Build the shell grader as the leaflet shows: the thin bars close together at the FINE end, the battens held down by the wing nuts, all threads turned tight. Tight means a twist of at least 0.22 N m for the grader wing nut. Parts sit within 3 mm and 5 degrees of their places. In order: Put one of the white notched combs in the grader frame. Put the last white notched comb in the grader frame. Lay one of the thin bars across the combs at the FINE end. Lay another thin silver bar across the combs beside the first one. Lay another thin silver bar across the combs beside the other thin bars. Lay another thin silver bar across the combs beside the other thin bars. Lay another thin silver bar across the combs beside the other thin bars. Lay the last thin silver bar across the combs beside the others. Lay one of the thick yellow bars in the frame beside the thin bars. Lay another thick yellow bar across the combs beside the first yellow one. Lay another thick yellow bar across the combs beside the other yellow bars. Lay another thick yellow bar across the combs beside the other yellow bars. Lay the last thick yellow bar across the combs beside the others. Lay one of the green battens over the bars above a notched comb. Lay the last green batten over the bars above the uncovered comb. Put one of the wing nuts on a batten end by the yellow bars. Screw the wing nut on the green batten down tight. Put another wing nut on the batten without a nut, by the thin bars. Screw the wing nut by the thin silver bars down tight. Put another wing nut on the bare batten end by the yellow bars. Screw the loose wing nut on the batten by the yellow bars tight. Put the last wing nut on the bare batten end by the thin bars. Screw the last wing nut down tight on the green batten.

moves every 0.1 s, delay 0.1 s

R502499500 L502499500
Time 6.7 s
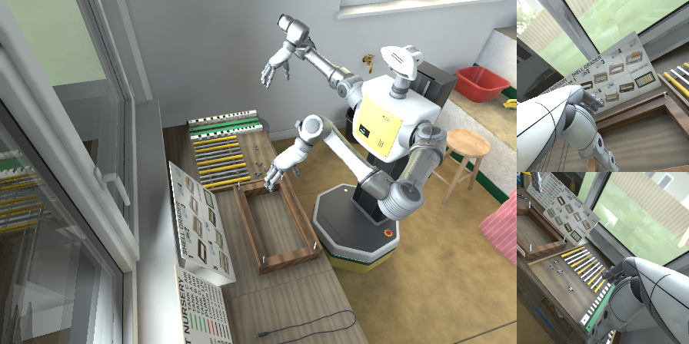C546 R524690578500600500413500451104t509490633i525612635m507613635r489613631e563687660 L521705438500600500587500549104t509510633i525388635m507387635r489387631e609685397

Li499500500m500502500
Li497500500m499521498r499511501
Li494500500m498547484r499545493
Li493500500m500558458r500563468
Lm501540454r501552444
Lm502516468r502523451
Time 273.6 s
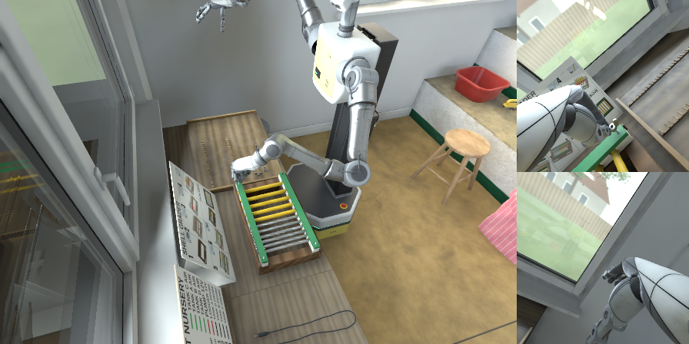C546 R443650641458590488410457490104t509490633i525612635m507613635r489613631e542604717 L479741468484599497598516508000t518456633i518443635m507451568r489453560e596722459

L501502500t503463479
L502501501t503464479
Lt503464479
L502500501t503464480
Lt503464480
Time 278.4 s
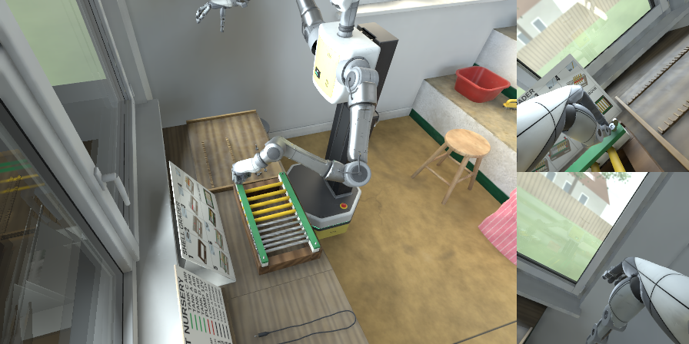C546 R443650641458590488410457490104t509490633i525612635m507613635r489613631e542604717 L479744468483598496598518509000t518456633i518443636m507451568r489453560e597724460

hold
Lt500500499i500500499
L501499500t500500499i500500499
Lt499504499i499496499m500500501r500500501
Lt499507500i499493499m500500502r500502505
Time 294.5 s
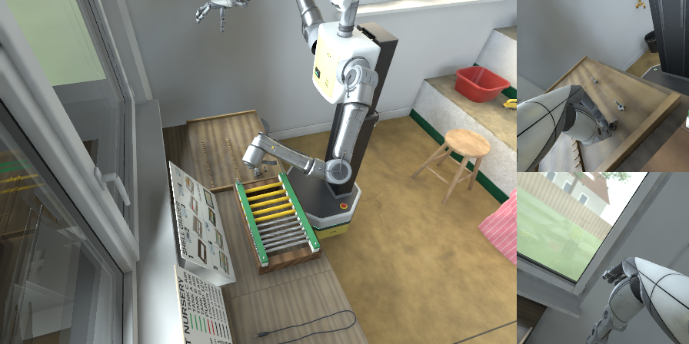C546 R443650641458590488410457490104t509490633i525612635m507613635r489613631e542604717 L497765502500600500506500400000t517457635i517440636m507453580r490457572e580727467

Lt504470485i506529485m500500496r500500497
Lt505461477i508538476r500500497
Lt505462478m500500497r500500497
Lt505463478m500500497r500500497
Lt505463479i509538476m500500497r500500497
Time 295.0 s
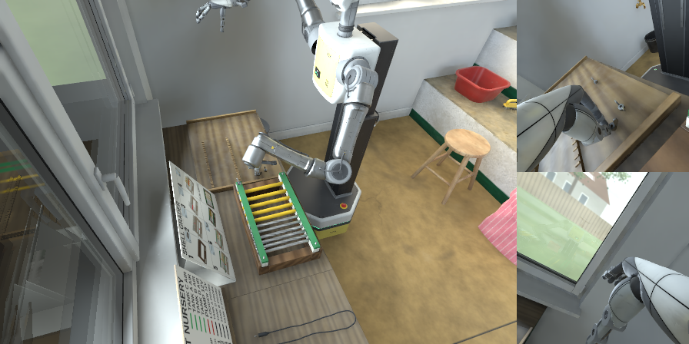C546 R443650641458590488410457490104t509490633i525612635m507613635r489613631e542604717 L497766502500600500506500400000t518454633i518442635m507453576r490457568e580727467

Lt504463479m500500497r500500497
Lt504463479m500500497r500499497
L501496500t504463478m500500497r500499497
L501490500t504463478m500500497r500499497
L502482499t504463478m500500497
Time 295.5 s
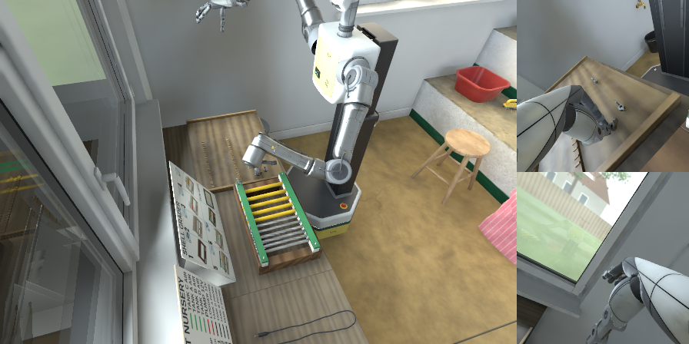C546 R443650641458590488410457490104t509490633i525612635m507613635r489613631e542604717 L497765502501600500506500400000t518454633i518442635m507453571r490456563e580726466

L503473496t504463479m500499497r499499498
L505464493t504464479i509539475r499498499
L506454489t504464479
L510453484501496500500t504463479
L514459478501491500500t504463479e513486486
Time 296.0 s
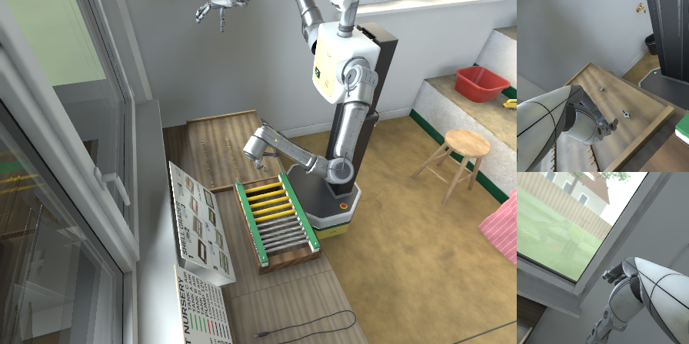C546 R443650641458590488410457490104t509490633i525612635m507613635r489613631e542604717 L499746498500600500507500400000t518454633i518442635m507452568r489454560e580718459

L517472473501486500500t504464479
L518486471501483501500t504464479
L518495471501481501500t504464479
L517498471500481501500t504464479
L517499471500481500500t504464479
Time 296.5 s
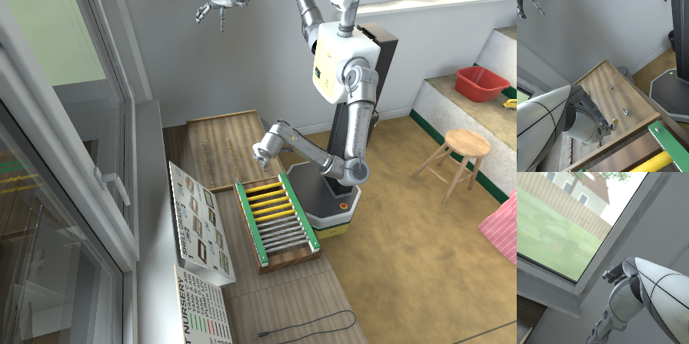C546 R443650641458590488410457490104t509490633i525612635m507613635r489613631e542604717 L507736484498600501535502406000t518454633i518442635m507452568r489453560e597715454

L517499472500481500500t504464479
L518499472500481501500t504464479
L518498472500481501500t504464479e530503503
L518498472500481501500t504464479
L517499472500481501500t503464479
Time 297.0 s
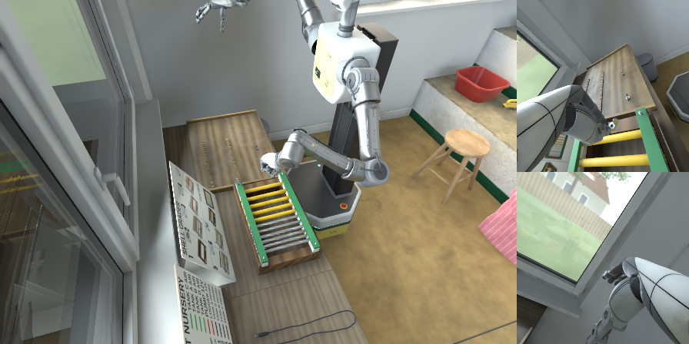C546 R443650641458590488410457490104t509490633i525612635m507613635r489613631e542604717 L515736470497600501562502422000t518454633i518442635m507452568r489453560e611715453

L517499472500481501500t503464479
L517498472500481501500t503464479
L517498472500481501500t503464479
L517498473500481501500t503464479
L517499473499481501500t503464479e518505509
